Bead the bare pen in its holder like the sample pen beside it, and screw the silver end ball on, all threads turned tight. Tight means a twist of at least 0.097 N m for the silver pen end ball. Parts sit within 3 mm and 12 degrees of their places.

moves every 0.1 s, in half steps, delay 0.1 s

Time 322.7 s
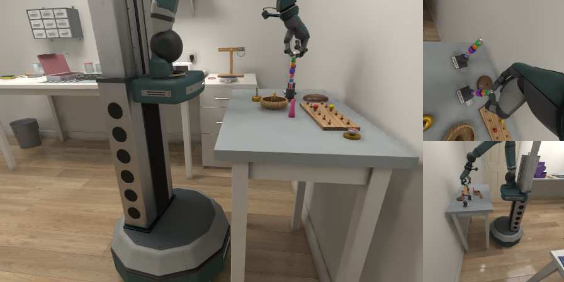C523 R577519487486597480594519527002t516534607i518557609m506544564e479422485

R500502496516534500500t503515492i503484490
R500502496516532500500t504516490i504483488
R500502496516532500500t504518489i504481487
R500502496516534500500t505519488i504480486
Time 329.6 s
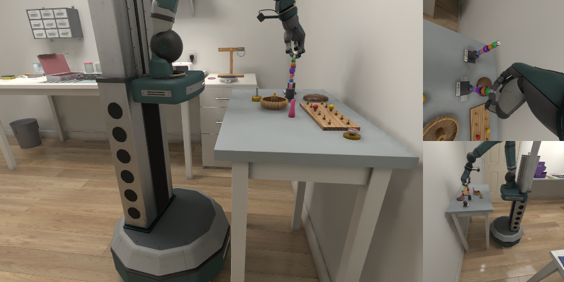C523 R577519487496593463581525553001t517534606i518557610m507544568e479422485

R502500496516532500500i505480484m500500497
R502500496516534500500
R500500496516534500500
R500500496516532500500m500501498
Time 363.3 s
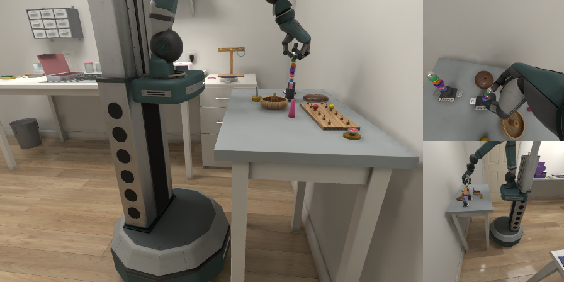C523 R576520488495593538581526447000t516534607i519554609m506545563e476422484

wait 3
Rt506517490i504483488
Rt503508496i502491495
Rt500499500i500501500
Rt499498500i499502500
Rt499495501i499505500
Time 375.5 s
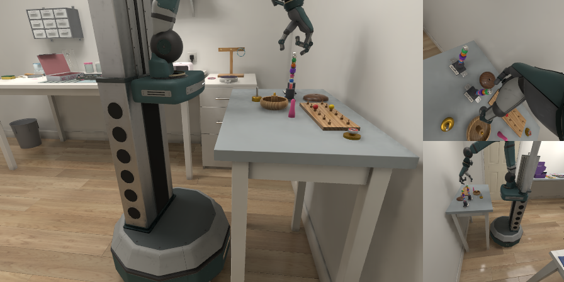C523 R575513488470595495595530507038t515508619i516579613m506543574e480422484

R504508500494480503500t501511490i501491498
R502506500494478503500t501510496i501495500
R502506500494478505500t501505499i501496500
R502506500494480505500i500498500
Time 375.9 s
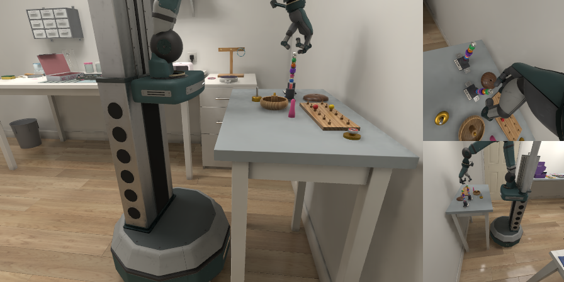C523 R575514488469594486592534520019t517522607i517570608m506543574e483423485

R502506502494480505500
R502506502494478505500t500502500
R502508500494478505500t499501499i500498499
R502508500494478505500t500504498i501494498m500500497
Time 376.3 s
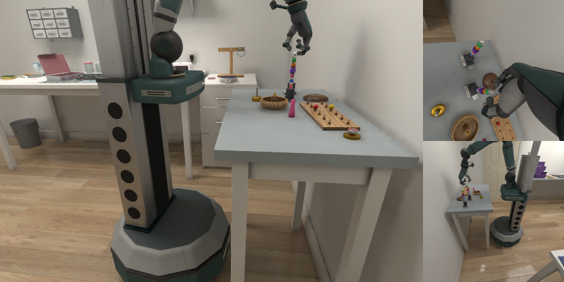C523 R576516488468592477587538532016t517524607i517568608m506543574e486424485

R500506502494478503500t500501499i500498499m499500500
R500506502494478503500t500501501i500502501m500500501
R502506500494480505500t500500501
R502506500494480505500
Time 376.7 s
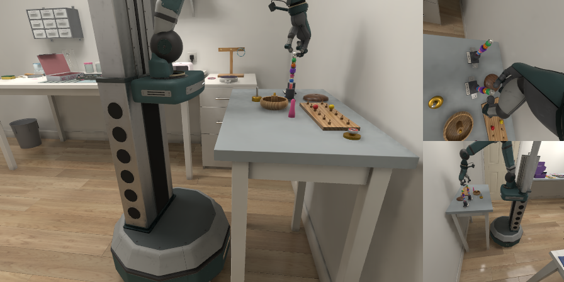C523 R576517488470590468579542544014t517526606i517567607m506543574e488425485

R502506500494478505500
R500506500494478505500
R502508500496478504500
R502508500496480504500
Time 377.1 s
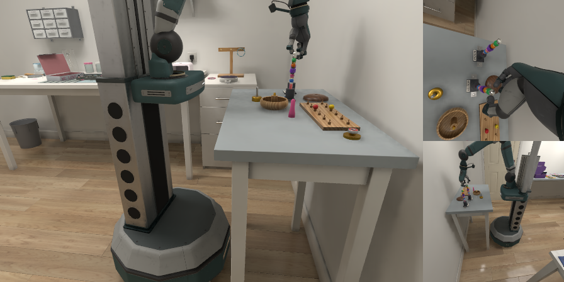C523 R577518487473588460570546555014t517526606i517568608m506543575e490425486

R500504500496484502500
R500502500
R500500500500498500500
hold
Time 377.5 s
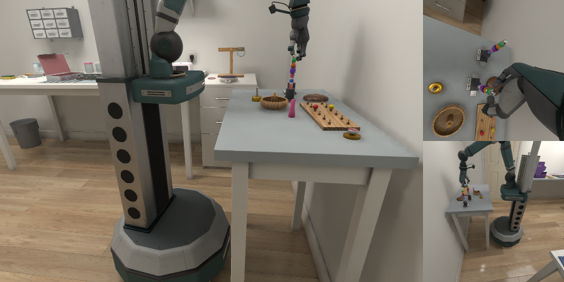C523 R577519487476587456564548560014t517526606i517568608m506543575e492426486

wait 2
Rt500505500i500495500
hold
Rt501504500i501495500
Ri501495500
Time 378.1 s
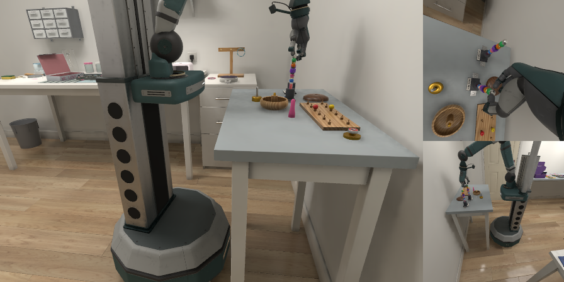C523 R577519487476586456564548560008t517530606i518564608m507543575e492426486

R502500500i501495500
Rt500502500i500495500
Rt499503500i500495500
Rt500504500i501495500
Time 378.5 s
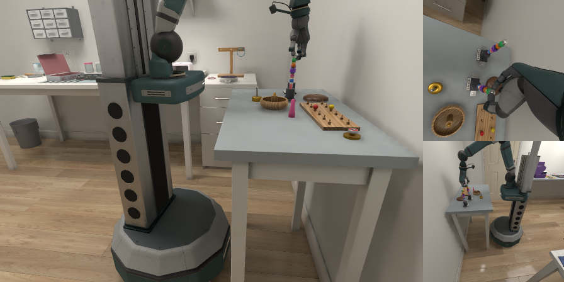C523 R577519487476586456564548560004t518532606i518558608m507543575e492426486

Rt500499500i500499500
R500500498500502500500t501506496i501493495m500500498
R498500498502514500500t501514492i502487491m500500497
R498500498506528499500t502519489i504483488m500500497
R498500498506534501500m500500497
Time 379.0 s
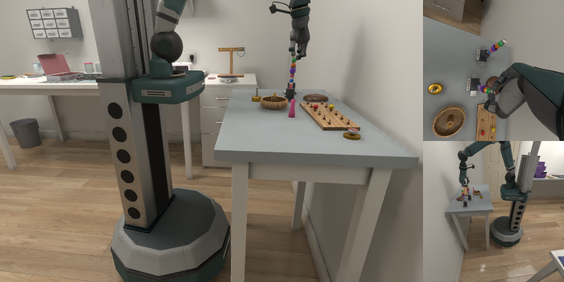C523 R577519487474587458566548558002t518533606i519557608m507543573e492426486

R500500498506536501500t502519489i502481487m500500497
R500500498506536499500m500500497
R498500498506536499500m500500497
R498500498506536501500
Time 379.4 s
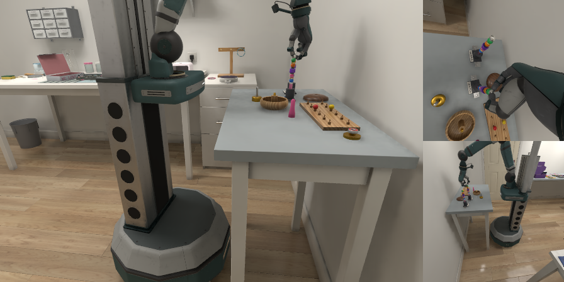C523 R576519487464588470579546541002t517533607i519557609m507544569e492426485

R500502496506536501500t504519488m500500497
R502502496506536499500
R500502496506536499500m500500497
R500502496506534499500
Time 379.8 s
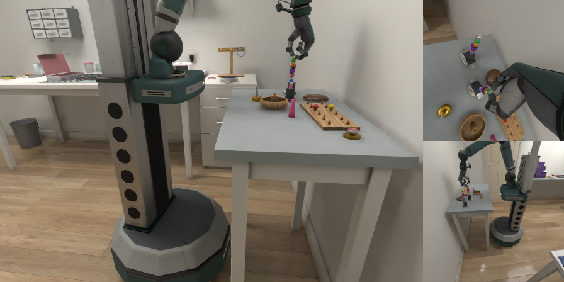C523 R576519487458589485587545521001t516534607i519557609m507544566e492426485

R500500496506534499500
R500500498506536499500m500501498
R500500498506534499500
R500500498504520500500
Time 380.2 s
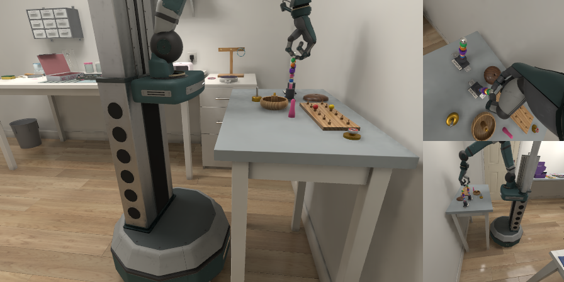C523 R576519488456590500590544500001t515534607i519557609m507544564e491425484

hold
R500500498500502500500
hold
hold
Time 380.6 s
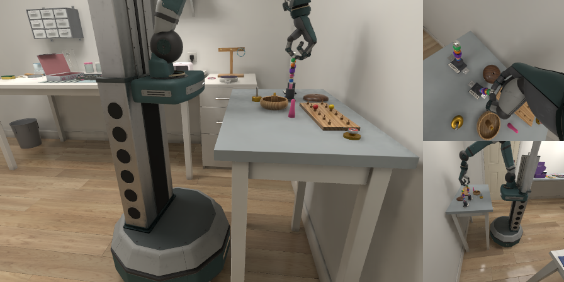C523 R576519488457590506590544492001t515534607i519557609m507545562e490425484

R500500498502516502500
R500500498506532501500t507519488
R500500498508540499500
R498500496508540499500
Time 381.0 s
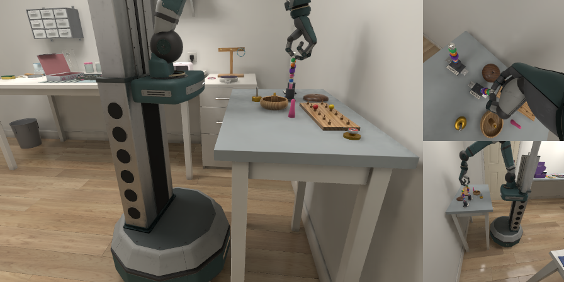C523 R576519488457590513588544483001t515534607i519556609m507545562e490425484

R498500496508540499500
R498498498508538501500
R498498498508538501500
R498500498508538499500
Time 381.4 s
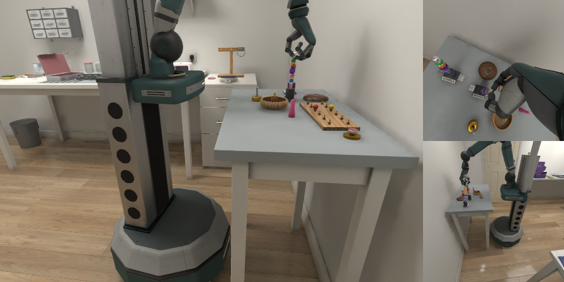C523 R576519488464589529580546461001t518534607i519556609m507545562e488425483

R498500498508538499500
R498500498506536501500
R500498498504522502500
hold
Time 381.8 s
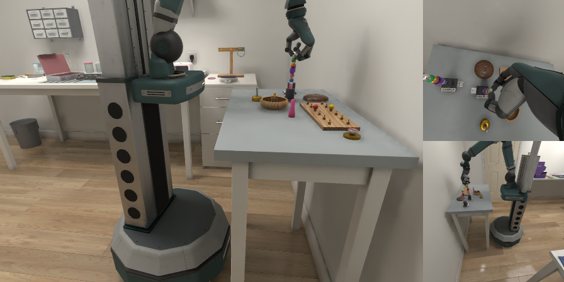C523 R576519488474587542566548442001t518534607i519556609m507545562e487424483

hold
hold
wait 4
R500498500504516500500
R498498500506532499500
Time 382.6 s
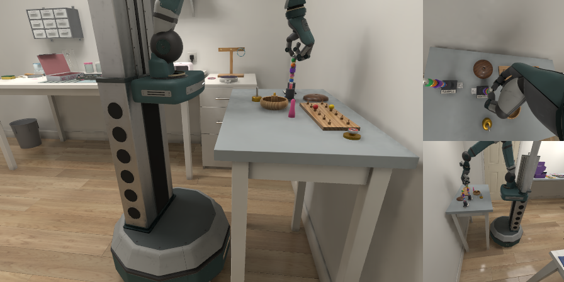C523 R576519488475586544564548441001t518534607i519556609m507545562e487424483

R498498500508538499500
R500498500506534499500
R500498500504522500500
hold
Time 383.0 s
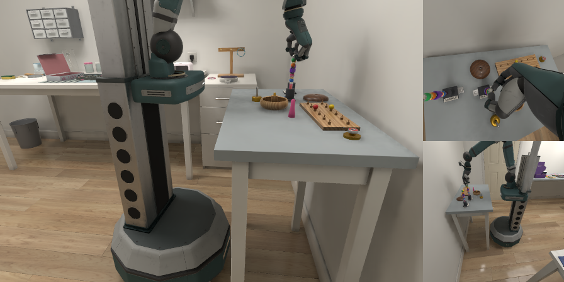C523 R576519488487584552549551429001t518534607i519556609m507545562e485424483

hold
hold
Rt503515492i503486491
Rt501505497i501495497
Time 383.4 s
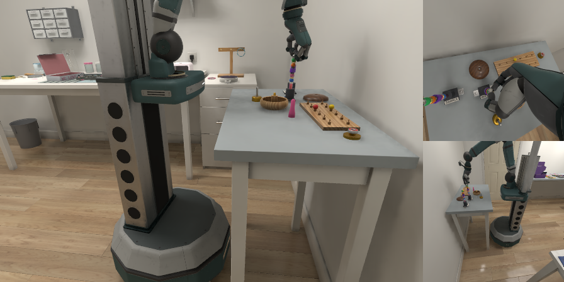C523 R576519488489584553546552428001t518534607i519556609m507545562e484423483

Rt500499500i500501500
Rt500496501i500503500
Rt500494501i500505500
Rt500490500i499512499m500499505
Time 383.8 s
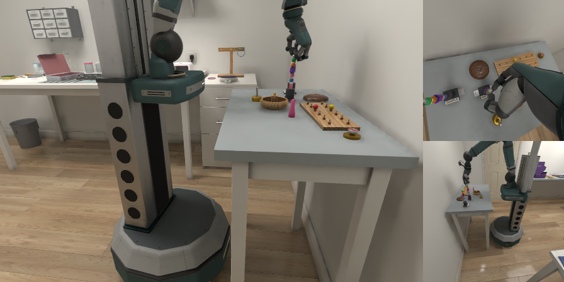C523 R576519488489584553546552428005t518531607i518558609m507545562e484423483

Rt500494500i499510499m500498507
Rt499498499i499505499m500498508
R500500500500498500500t499502499m500500506
R502500500498486500500m500501505
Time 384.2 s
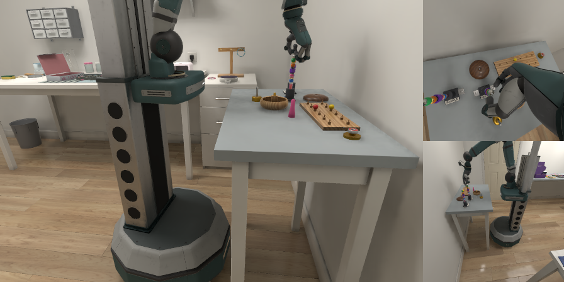C523 R576519488489584553546552428015t517525607i517568608m507542570e484423483

R502500500494474499500
R502500500494468499500
R502498500494466499500
R502498502492464499500
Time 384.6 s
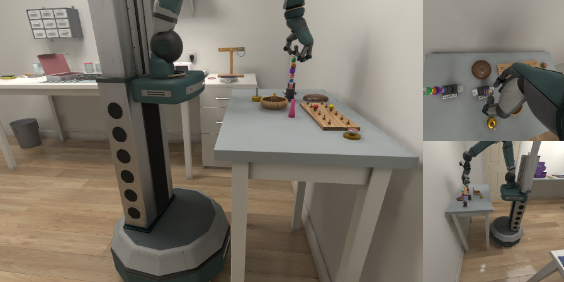C523 R576519488480586547560549436014t517526606i517568608m507543574e485424483

R502500502492464499500
R502500502492466499500
R502500502494466499500
R502498502492466497500
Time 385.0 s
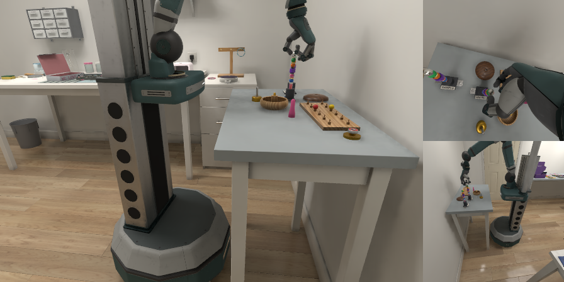C523 R576519488470588536575545451014t517526606i517568608m507544574e487424483

R502498502492464497500
R502498502492464499500
R502500502492466499500
R500500504492466499500
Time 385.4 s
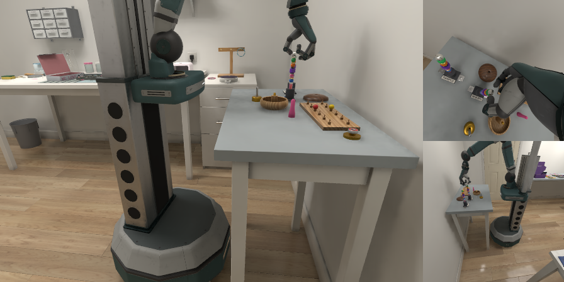C523 R576519488464591521586542470014t517526606i517568608m507544574e488424484

R500500504492464499500
R500500502492464499500
R502500502492464499500
R500498502492464499500
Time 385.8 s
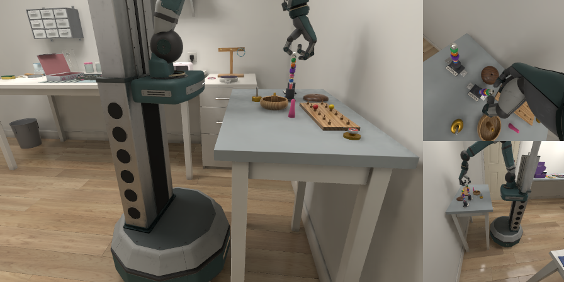C523 R576519487461592506591540492014t517526606i517568608m507544574e488425484

R500500504492464497500
R500500504492466497500
R500498502492466499500
R500498502492464499500
